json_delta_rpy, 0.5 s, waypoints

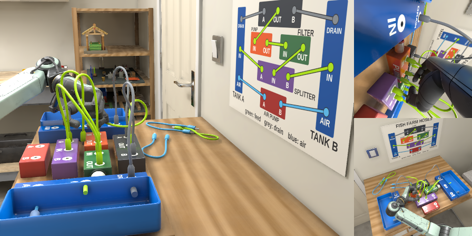R 559 143 102, -14 -91 -40, 99 -13 -6, 5, tips 23 39 129, 24 74 131, 8 53 89, -13 48 80. Base. Camera 584 -833 371, 22 94 -25, 97 -22 0

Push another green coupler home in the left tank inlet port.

{"arm": {"position": {"x": -0.3, "y": -5.9, "z": -1.1}, "rotation": {"roll": 0.0, "pitch": 0.1, "yaw": 0.0}, "thumb": {"thumb_x": -1.8, "thumb_y": -1.1, "thumb_z": 0.0}, "index": {"index_x": 0.0, "index_y": -1.0, "index_z": -1.0}, "middle": {"middle_x": 0.0, "middle_y": -0.4, "middle_z": -0.1}, "ring": {"ring_x": 0.0, "ring_y": 0.0, "ring_z": 0.1}}, "base": {"forward": 0.2, "left": 0.0, "turn_left": 0.0}}
